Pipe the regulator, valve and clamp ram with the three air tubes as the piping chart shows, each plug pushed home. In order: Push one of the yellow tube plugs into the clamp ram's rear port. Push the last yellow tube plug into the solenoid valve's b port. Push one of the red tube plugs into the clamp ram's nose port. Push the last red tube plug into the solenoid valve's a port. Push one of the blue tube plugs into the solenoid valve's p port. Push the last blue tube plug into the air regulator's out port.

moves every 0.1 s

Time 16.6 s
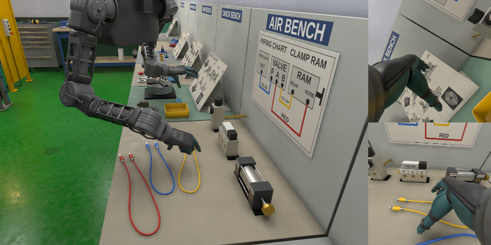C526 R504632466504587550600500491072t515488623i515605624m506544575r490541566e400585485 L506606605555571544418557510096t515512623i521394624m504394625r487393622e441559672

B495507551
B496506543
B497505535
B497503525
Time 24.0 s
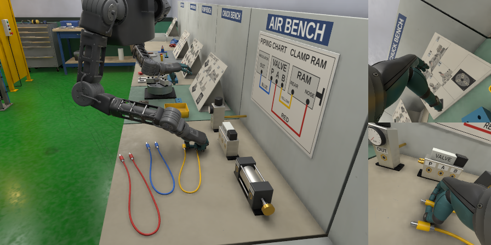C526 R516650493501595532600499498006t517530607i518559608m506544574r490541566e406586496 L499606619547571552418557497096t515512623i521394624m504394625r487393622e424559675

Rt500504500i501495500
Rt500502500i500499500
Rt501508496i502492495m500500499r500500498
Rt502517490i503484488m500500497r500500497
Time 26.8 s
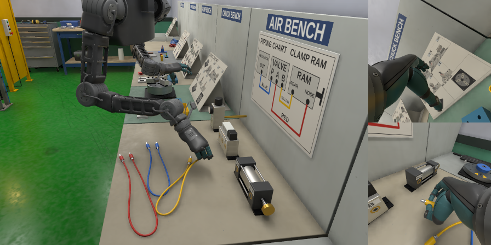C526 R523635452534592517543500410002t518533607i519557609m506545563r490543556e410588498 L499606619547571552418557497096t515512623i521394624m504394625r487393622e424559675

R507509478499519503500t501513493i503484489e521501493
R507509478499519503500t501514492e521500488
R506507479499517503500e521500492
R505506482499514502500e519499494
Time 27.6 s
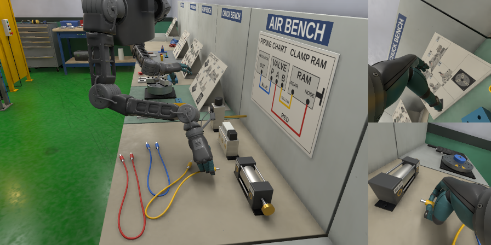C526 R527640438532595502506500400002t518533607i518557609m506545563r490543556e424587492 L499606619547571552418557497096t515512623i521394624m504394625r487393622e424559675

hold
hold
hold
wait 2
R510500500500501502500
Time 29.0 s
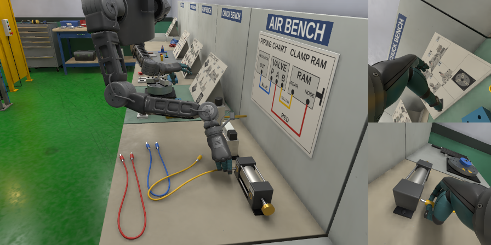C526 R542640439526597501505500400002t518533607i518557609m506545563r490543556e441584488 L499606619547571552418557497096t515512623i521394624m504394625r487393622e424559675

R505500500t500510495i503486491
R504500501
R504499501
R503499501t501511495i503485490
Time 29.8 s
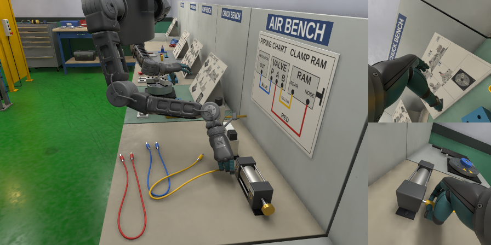C526 R544640439526597501505500400002t517533607i518557609m506545563r490543556e442584488 L499606619547571552418557497096t515512623i521394624m504394625r487393622e424559675

R504499501500502500500t503523486i506476480
R507498502500505500500e509497498
R509498502500507500500e512495494
R510498501500509500500t503522486e514495496
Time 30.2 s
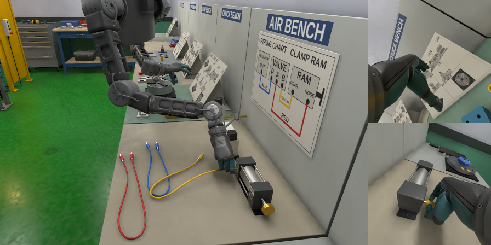C526 R544640439525597500500500400002t517534607i518557609m506545563r490543556e445583487 L499606619547571552418557497096t515512623i521394624m504394625r487393622e424559675

R510497501500510500500e516495498
R511497502500510499500e516493496
R513496502500509499500e516492495
R514496502500507499500e516492496
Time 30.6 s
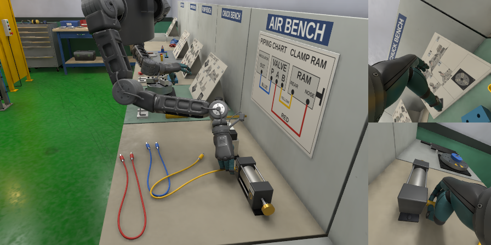C526 R546640439524597495484499401002t513534606i518557609m506545563r490543556e450581486 L498606619547571552418557497096t515512623i521394624m504394625r487393622e424559676

R513496502500505499500e513494497
R513495502t508522485i506476481e510494496
Re508496497
R511496502501500499500
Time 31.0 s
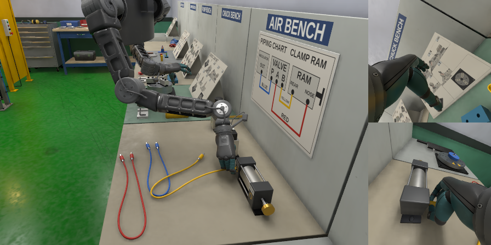C526 R546640439524597494480499402001t511535606i518558610m506545563r490543556e452579484 L498606619547571552418557497096t515512623i521394624m504394625r487393622e424559675

hold
R511496502500500499500
hold
hold
R511496502500500499500
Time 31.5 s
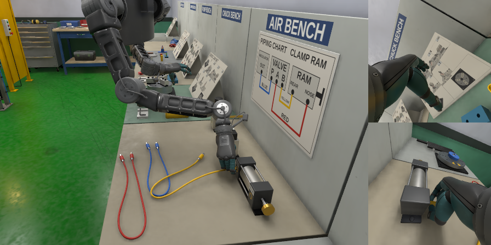C526 R547640439524597494479499402001t511535606i518558610m506545563r490543556e452579484 L498606619547571552418557497096t515512623i521394624m504394625r487393622e424559675

R513495503500502499500
R514495503
R515495503500502499500
R513496503500502499500
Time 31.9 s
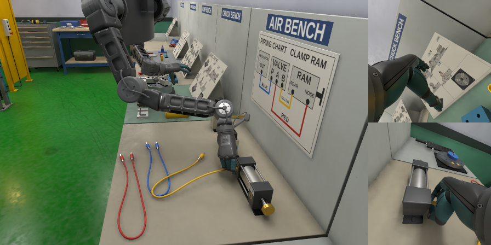C526 R548640440523597493476499403001t510536606i518558610m506545563r490543556e454578485 L498606619547571552418557497096t515512623i521394624m504394625r487393622e424559675

hold
hold
hold
R511495502500498498500
R508496501500492498500
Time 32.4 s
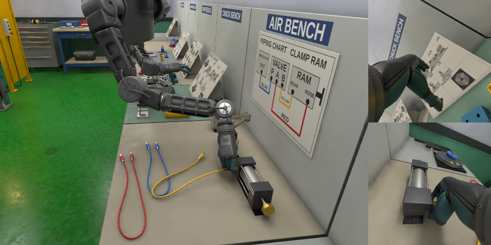C526 R548640440523597493475499403001t510536606i518558610m506545563r490543556e454578485 L498606619547571552418557497096t515512623i521394624m504394625r487393622e424559675

R503498500500486499500
R499499500500483499500
R496500499499483499500
R497500499499489500500
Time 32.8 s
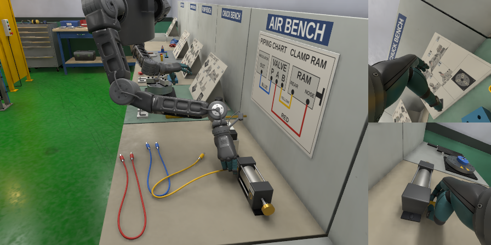C526 R547640439526597499498499400001t514535607i518557610m506545563r490543556e446580481 L499606619547571552418557497096t515512623i521394624m504394625r487393622e424559675

R498500500
hold
hold
Rt503517489i504481487
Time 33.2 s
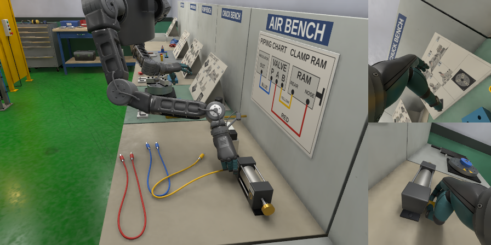C526 R547640439526597499502499400001t515535607i518557610m506545563r490543556e445580480 L499606619547571552418557497096t515512623i521394624m504394625r487393622e424559675

R500500500t501506497i501493497
Rt500499500i500501500
R500499500t500496500i499503500
R498498500501500499500t500494501i499505499
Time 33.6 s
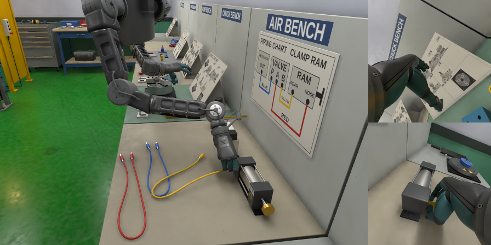C526 R547640439526597499501499400005t515532607i518560610m506545563r490543556e445580480 L499606619547571552418557497096t515512623i521394624m504394625r487393622e424559675

R495494500501500498500t501488500i499513498m500499505r500498504
R489488499500500496500t502493500i499510498m500498507r500497506
R483482499500498494500t502497499i499506499m500498508r500497507
R480483502500493494500i500500499m500500506r500499506e462501488
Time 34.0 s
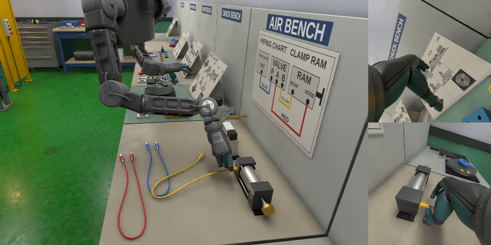C526 R543635439531595500502500400018t516524607i517570608m506543569r490540561e437581479 L499606619547571552418557497096t515512623i521394624m504394625r487393622e424559675

R480488506500487494500m500501505r500500504
R482493509500483495500
R484497511501482496500i500499500r500500501
R486499511502482496500r500500501
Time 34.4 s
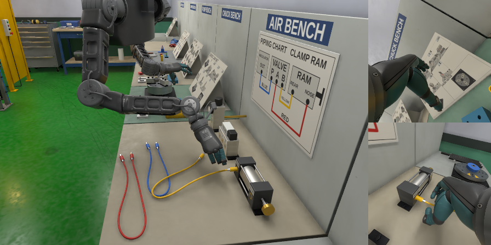C526 R535632444537592510528500404017t517525606i517569608m506544574r490540565e421580473 L499606619547571552418557497096t515512623i521394624m504394625r487393622e424559676

R487499511502482496500
R487500511501482497500
R488501512501482497500
R489502512502482497500
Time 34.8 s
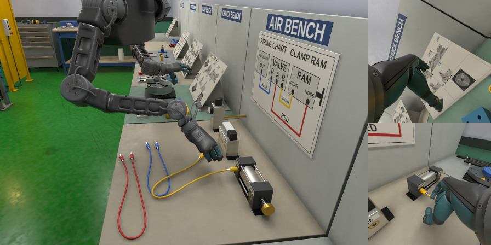C526 R529632449537590522552500415016t517525606i517568608m506544574r490540566e409574466 L499606619547571552418557497096t515512623i521394624m504394625r487393622e424559676

R489502511502482498500
R489502511502482498500e488475475
R489501511502482498500e492472473
R489501511502482498500
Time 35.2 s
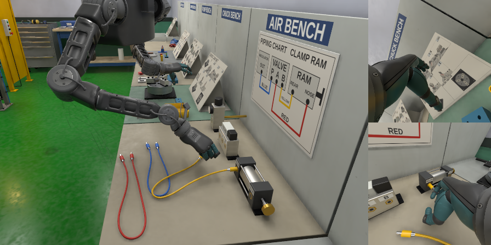C526 R524633454532589534573500432016t517525606i517568608m506544574r490540566e404564456 L499606619547571552418557497096t515512623i521394624m504394625r487393622e424559676

R490502511503483498500
R491502510502484499500
R492501508502487499500
R494500505502490499500
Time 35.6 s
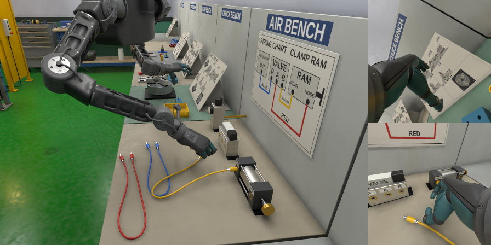C526 R520633458526587542585500447016t517525606i517568608m506544574r490540566e405553447 L499606619547571552418557497096t515512623i521394624m504394625r487393622e424559676

R496501504501494500500
R498501502500497500500
hold
hold
hold
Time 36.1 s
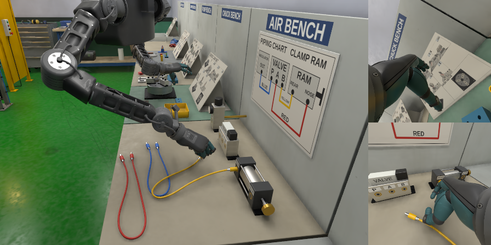C526 R519633459524587544588500453016t517525606i517568608m506544574r490540566e406550444 L499606619547571552418557497096t515512623i521394624m504394625r487393622e424559676

R500504509498501501500
R500510519495502503500
R499517531493503505500
R499522534491504506500
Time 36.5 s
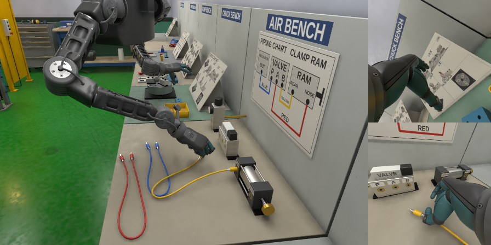C526 R519637467521590538587501450016t517525606i517568608m506544574r490540566e404559451 L499606619547571552418557497096t515512623i521394624m504394625r487393622e424559675

R499526526491503505500
R500528514493502503500
R500522505496501502500
R500515502
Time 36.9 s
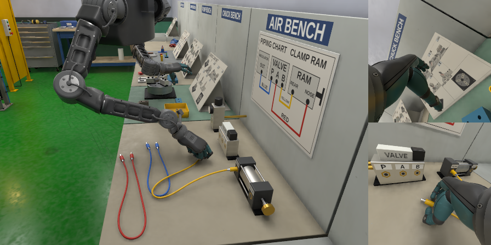C526 R518648474517594528585500448016t517525606i517568608m506544574r490540566e405570462 L499606619547571552418557497096t515512623i521394624m504394625r487393622e424559675

R500507500499500501500
hold
hold
hold
R500503500
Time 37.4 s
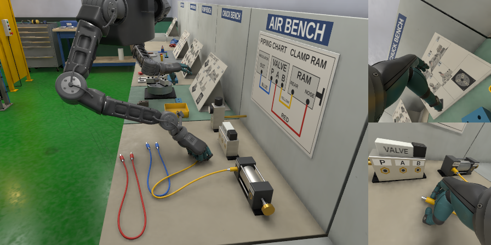C526 R518650474516595528585500448016t517525606i517568608m506544574r490540566e405571463 L499606619547571552418557497096t515512623i521394624m504394625r487393622e424559675

R500505500
R500506500
R500500500t500501500
Rt500501501
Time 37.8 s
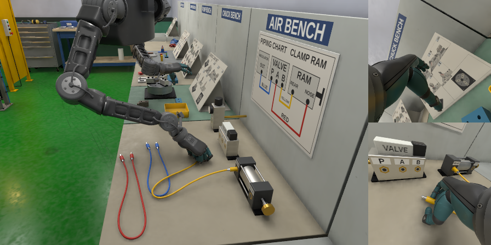C526 R518651474516595528585501448016t517525606i517568607m506544574r490540566e406571463 L499606619547571552418557497096t515512623i521394624m504394625r487393622e424559675

hold
hold
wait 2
R500500500t500505500i500495500
R501500499
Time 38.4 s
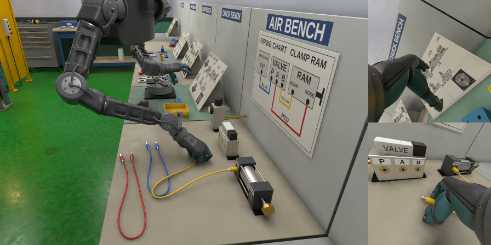C526 R518651474516595528585501448014t517526607i517568608m506544574r490540566e406571463 L499606619547571552418557497096t515512623i521394624m504394625r487393622e424559675

R502500499
R502500499t500502500i500495500
Ri500495500
Rt500502500i500495500
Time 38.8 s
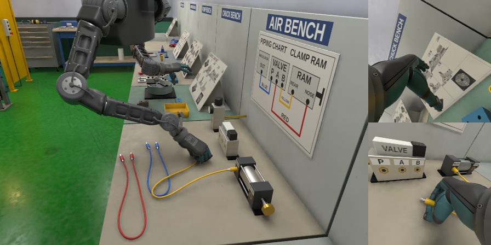C526 R519651473516595528585501448007t517531606i518561608m506544574r490540566e406571463 L499606619547571552418557497096t515512623i521394624m504394625r487393622e424559675

Rt500503500i501495500
Rt500504500i501495500
Rt501503498i501496498
Rt501512493i502488492m500500498r500500498
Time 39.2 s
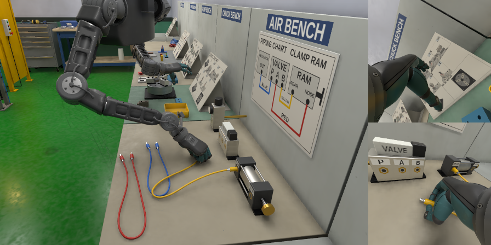C526 R519651473516595528585501448003t518532607i519558608m506544574r490540566e406571463 L499606619547571552418557497096t515512623i521394624m504394625r487393622e424559675

Rt503520487i504481485m500500497r500500497
Rt503522486i505480485m500500497
Rt503522487i505479486m500500497r500500497
Rm500500497r500500497
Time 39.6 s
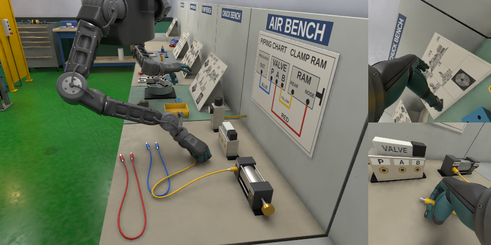C526 R519651473516595528585501448001t518535605i519557607m506544570r490540562e406571463 L499606619547571552418557497096t515512623i521394624m504394625r487393622e424559675

R500498500t503521488m500500497
R500493500m500500497r500500497
R500487500
R500481500500503500500i505478485m500500497r500501497
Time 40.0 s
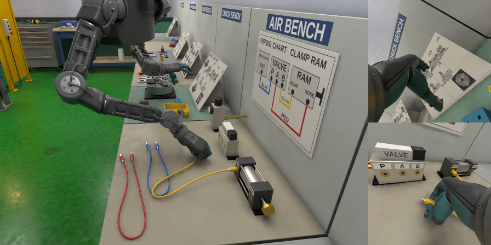C526 R519647474517595527585500447001t518535605i518557607m506544567r490540559e405570462 L499606619547571552418557497096t515512623i521394624m504394625r487393622e424559675

R500477501500506500500
R501483503500511500500m500500497r500501498
R502490503500515500500
R502495504500517500500
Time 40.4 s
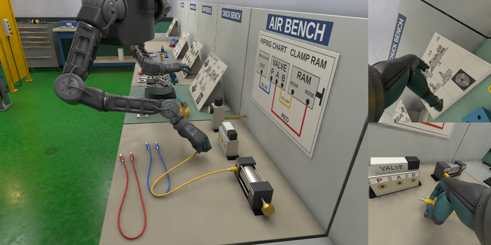C526 R520640474521595524574500433001t518535605i518557608m506544564r490542557e403573467 L499606619547571552418557497096t515512623i521394624m504394625r487393622e424559675

R502497503500518500500m500501499r500501499
R502499502500518500500
R502500503500517500500e504515527
R501501503500517500500
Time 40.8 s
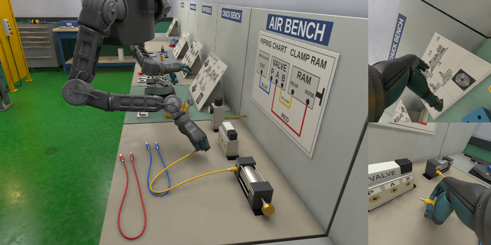C526 R521640475527595518554500416001t518535605i518557608m506545563r490543556e403581480 L499606619547571552418557497096t515512623i521394624m504394625r487393622e424559675

R502501503500517500500
R502502504500518500500
R503502503500518500500
R503502503500517500500e513509524
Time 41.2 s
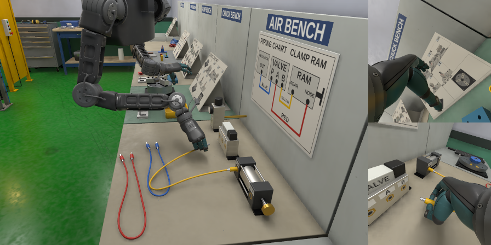C526 R522640476531594511531501405001t518535605i518557608m506545563r490543556e407586492 L499606619547571552418557497096t515512623i521394624m504394625r487393622e424559675

R502501503499517500500
R502501503499515500500
R502501503500513500500
R502500501500509500500e510502506
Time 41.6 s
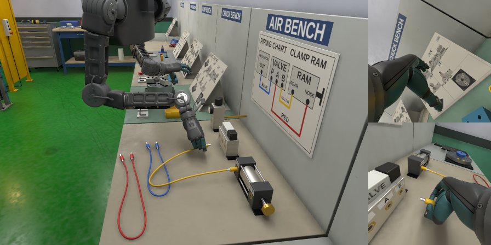C526 R523640477533594503510500401001t518535605i518557608m506545563r490543556e412589501 L499606619547571552418557497096t515512623i521394624m504394625r487393622e424559675

R501500501500506500500e507501498
hold
R500501501500501500500
R500500500
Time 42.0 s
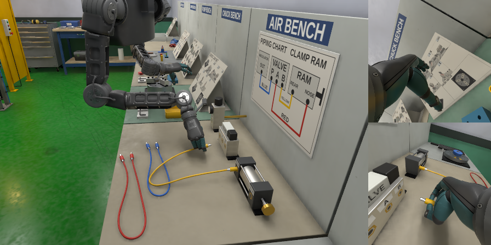C526 R523641478533594502506500400001t517535605i518557608m506545563r490543556e414589500 L499606619547571552418557497096t515512623i521394624m504394625r487393622e424559675

hold
hold
hold
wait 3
R510501501500502504500e518500494
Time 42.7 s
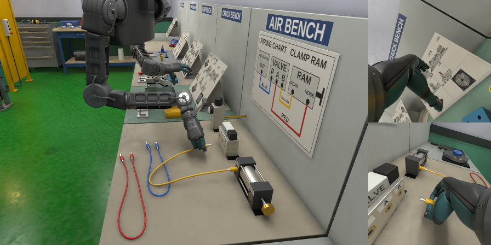C526 R523641477532595502506500400001t517535605i518557608m506545563r490543556e414589500 L499606619547571552418557497096t515512623i521394624m504394625r487393622e424559676

R520502503500503508500e535500489
R527501503500503508500e541498487
R525501503500503507500e539497489
R519500502e529496491
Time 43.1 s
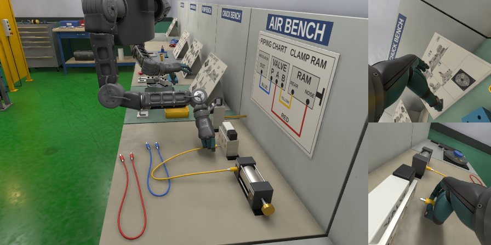C526 R533641479522597500501500400001t517535605i518557608m506545563r490543556e429588496 L499606619547571552418557497096t515512623i521394624m504394625r487393622e424559675

R514499502i505478484r500501500e518497493
R509500501501500501500e511497493
R506501501e508497493
R506500500
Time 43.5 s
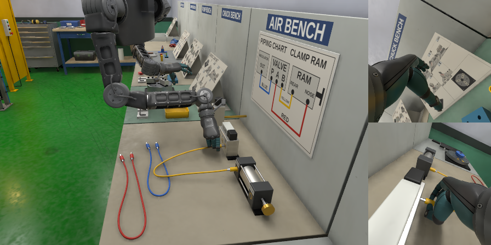C526 R537641479521598501501500400001t517535605i519557608m506545563r490543556e435587493 L499606619547571552418557497096t515512623i521394624m504394625r487393622e424559676

R505500500
R505500501
R506499502
hold
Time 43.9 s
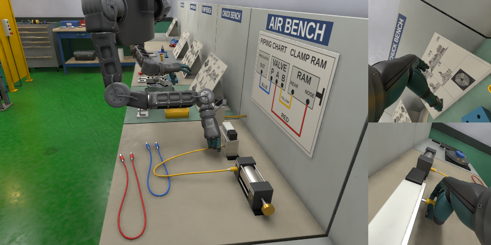C526 R537642479521598500501500400001t516535605i519558608m506545563r490543556e437587493 L499606619547571552418557497096t515512623i521394624m504394625r487393622e424559675

hold
R502499502
R500499501
R498499501
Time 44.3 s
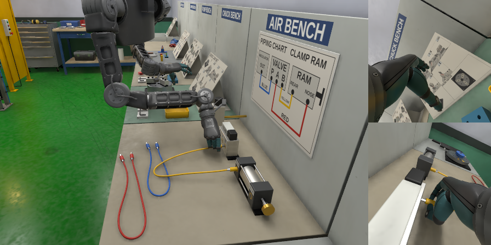C526 R537642479521598501501500400001t516535605i519557608m506545563r490543556e436587493 L499606619547571552418557497096t515512623i521394624m504394625r487393622e424559675

R496499501
R496500500
hold
hold
hold
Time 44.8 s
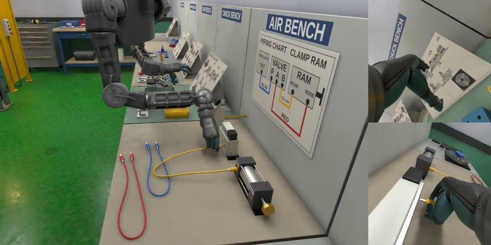C526 R536641479521598501501500400001t517535605i519557608m506545563r490543556e435587493 L499606619547571552418557497096t515512623i521394624m504394625r487393622e424559675

hold
R500500499499501502500
R501500498499501504500
R503500499
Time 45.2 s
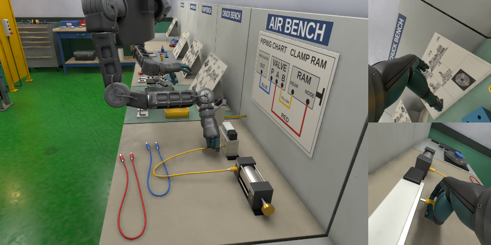C526 R536641478519598500501499400001t517535605i519557608m506545563r490543556e436587493 L499606619547571552418557497096t515512623i521394624m504394625r487393622e424559675

R504501500
R504501501t505521488i505478483
R504500501
R505499500
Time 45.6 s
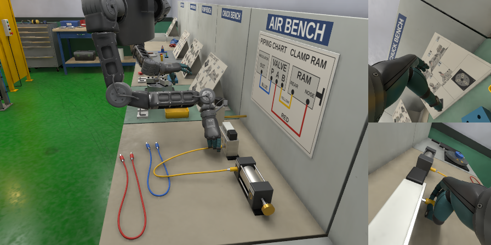C526 R537642479518598500500500400001t517535605i519557608m506545563r490543556e438586493 L499606619547571552418557497096t515512623i521394624m504394625r487393622e424559675

R506499501500500500500
R506498501
hold
hold
